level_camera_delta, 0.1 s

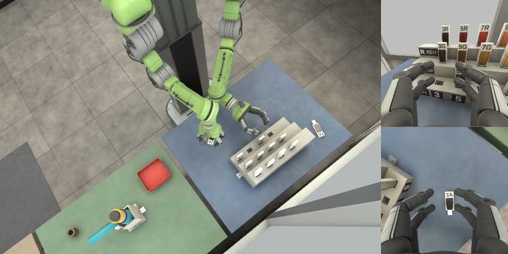R -55 1167 367, 0 99 -15, -94 5 33, 40, tips 19 -28 146, 18 28 146, -18 28 146, -18 -28 146. L 172 1148 415, 75 12 -65, -65 6 -75, 40, tips 19 28 146, 18 -28 146, -18 -28 146, -18 28 146. Base. Camera 1257, -12 93 35, 99 13 0

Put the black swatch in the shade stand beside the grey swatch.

R500530526514498500499t500500500i500501500m500500500r500500500 L525492508513487507500t500500500i500500500m500500500r500500500 B500500500
